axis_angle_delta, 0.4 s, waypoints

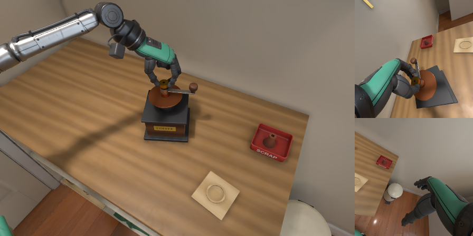R 441 -170 1131, 0 0 -100, 100 0 0, 96, tips 15 -12 123, 21 106 124, 4 106 125, -13 107 122, -28 104 102. L 565 367 1021, 0 1 -100, -78 63 0, 19, tips 15 -30 123, 23 -63 125, 6 -64 125, -10 -43 56, -22 -41 51. Base. Camera 270 3 1429, 43 46 -78, 70 -71 -3

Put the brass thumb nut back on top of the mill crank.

right position: 0.0 0.1 0.0; rotation: -0.50 0.85 -0.14 0.1
left position: 0.0 0.1 -0.1; rotation: 0.00 0.01 -1.00 50.4; gripper: 0.4; thumb: 0.3 -2.4 -0.9; index: -0.2 1.4 -0.5; middle: 0.0 1.3 -0.6; ring: 0.0 0.0 0.0; little: 0.1 0.1 0.1
base: 0.0 0.0 0.0
